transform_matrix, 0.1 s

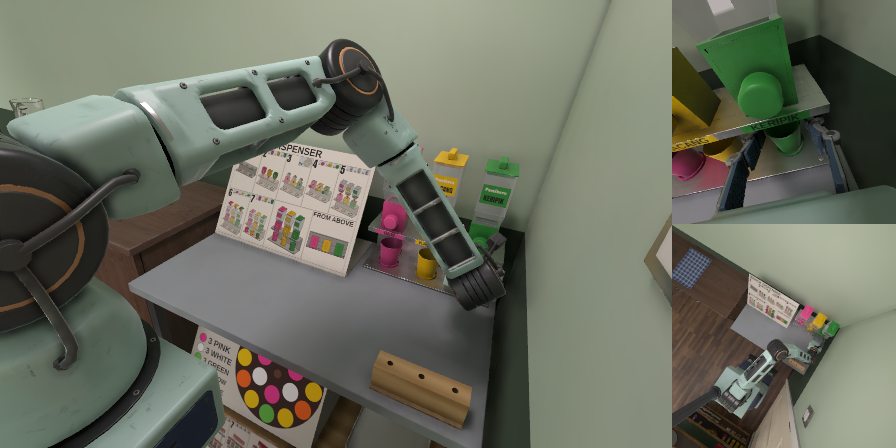R 682 -292 55, 88 1 -48, 1 -100 -1, 68. Base. Camera -32 -270 506, 80 37 -48, 45 -89 5
matrix: 0.483 0.008 0.875 0.682 -0.001 -1.000 0.010 -0.292 0.875 -0.006 -0.483 0.055; gripper: 0.068
base: 0.000 0.000 0.000

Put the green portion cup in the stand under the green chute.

matrix: 0.485 0.007 0.875 0.651 -0.002 -1.000 0.009 -0.291 0.875 -0.006 -0.485 0.062
